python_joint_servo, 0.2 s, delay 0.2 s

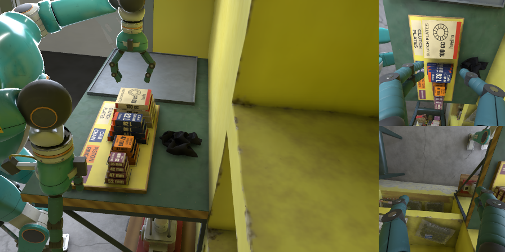R joints 130 127 -90 110 105 -102 -79, 340 -523 164, 0 -1 -100, 0 100 -1, 126, tips 0 -75 146, 12 74 147, -12 74 147. L joints 129 41 -67 95 -73 101 80, 443 -16 192, 0 0 -100, 99 -12 0, 70, tips 0 44 145, 12 -43 147, -12 -43 146. Torso joints 378. Base. Camera 480 -931 654, 14 81 -57, 99 -11 9
right.servo_j([2.278, 2.221, -1.575, 1.914, 1.836, -1.781, -1.381])
right.gripper.move(0.126)
right.move_thumb(0.000, -0.075, 0.146)
right.move_index(0.012, 0.074, 0.147)
right.move_middle(-0.012, 0.074, 0.147)
left.servo_j([2.256, 0.709, -1.165, 1.661, -1.269, 1.768, 1.388])
left.gripper.move(0.070)
left.move_thumb(0.000, 0.044, 0.145)
left.move_index(0.012, -0.043, 0.147)
left.move_middle(-0.012, -0.043, 0.146)
torso.move(0.378)
base.move(0.000, 0.000, 0.000)

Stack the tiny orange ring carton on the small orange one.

finish()
